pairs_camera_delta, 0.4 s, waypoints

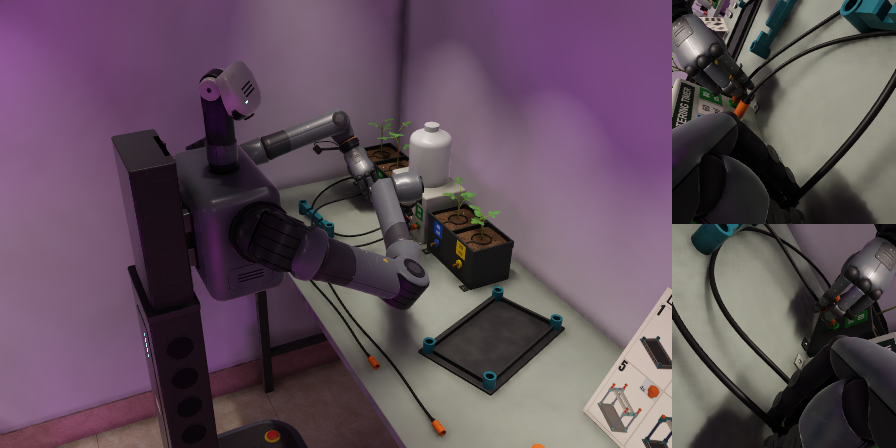R 188 11 1953, 33 74 59, -40 -46 80, 9, tips 16 32 124, 24 54 125, 6 61 125, -13 40 67. L 92 -99 2141, 32 74 60, -39 -47 79, 9, tips 17 -33 124, 24 -55 125, 6 -62 125, -13 -41 67. Base. Camera 1060, -1 -86 -51

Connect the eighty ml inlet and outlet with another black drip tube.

R: position x=+9 y=+0 z=+1 rotation rx=-0.2 ry=-0.1 rz=-0.3 grip=-9 thumb thumb_x=+4 thumb_y=+30 thumb_z=-12 index index_x=-1 index_y=-12 index_z=-7 middle middle_x=+0 middle_y=-15 middle_z=-7 ring ring_x=+0 ring_y=+0 ring_z=-4 | L: position x=+6 y=-2 z=+4 rotation rx=+0.4 ry=+0.3 rz=+0.0 grip=-9 thumb thumb_x=+2 thumb_y=-21 thumb_z=-7 index index_x=-1 index_y=+9 index_z=-4 middle middle_x=+0 middle_y=+10 middle_z=-4 ring ring_x=+0 ring_y=+0 ring_z=-3
